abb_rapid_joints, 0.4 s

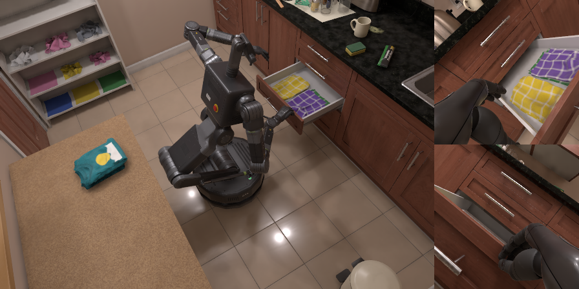R joints 8 26 -43 118 -51 -33 66, 457 -53 572, 62 21 -76, 72 24 66, 0, tips 15 43 124, 22 53 125, 4 49 125, -12 50 121, -28 53 109. L joints 34 100 -30 132 64 -29 32, 462 318 741, 16 -7 -98, -91 38 -18, 96, tips 15 13 123, 21 -106 124, 3 -106 125, -13 -106 121, -27 -101 104. Torso joints 100. Base. Camera -450 -1237 2229, 19 58 -80, 89 -44 -11
T_ROB_R: MoveAbsJ [8.1,26.4,-42.8,118.1,-51.3,-33.1,65.7], vmax, fine, tool0;
T_ROB_R: g_MoveTo 0.0;
T_ROB_R: Set_thumb [15.3,42.9,124.1];
T_ROB_R: Set_index [21.5,53.3,125.2];
T_ROB_R: Set_middle [4.5,48.9,124.9];
T_ROB_R: Set_ring [-12.2,49.9,121.2];
T_ROB_R: Set_little [-27.5,52.9,109.4];
T_ROB_L: MoveAbsJ [33.6,99.5,-30.2,131.6,64.0,-29.2,31.7], vmax, fine, tool0;
T_ROB_L: g_MoveTo 96.0;
T_ROB_L: Set_thumb [14.7,12.7,122.8];
T_ROB_L: Set_index [21.1,-106.1,124.1];
T_ROB_L: Set_middle [3.4,-106.0,125.0];
T_ROB_L: Set_ring [-12.9,-106.4,121.3];
T_ROB_L: Set_little [-27.4,-100.8,104.1];
Set_torso [99.9];
Set_base [0.0,0.0,0.0];

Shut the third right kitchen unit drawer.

T_ROB_R: MoveAbsJ [13.6,23.2,-40.8,110.7,-53.2,-28.9,69.5], vmax, fine, tool0;
T_ROB_R: Set_thumb [15.4,47.0,122.4];
T_ROB_R: Set_index [21.2,50.9,124.3];
T_ROB_R: Set_middle [3.6,48.9,124.2];
T_ROB_R: Set_ring [-12.5,51.4,121.9];
T_ROB_L: MoveAbsJ [33.6,99.4,-30.2,131.6,63.9,-29.3,31.7], vmax, fine, tool0;
T_ROB_L: Set_thumb [14.8,12.3,123.4];
T_ROB_L: Set_index [21.3,-105.9,123.7];
T_ROB_L: Set_middle [3.5,-105.9,125.5];
T_ROB_L: Set_ring [-12.9,-106.5,121.2];
T_ROB_L: Set_little [-28.2,-104.0,102.1];
Set_base [-0.1,0.0,0.0];
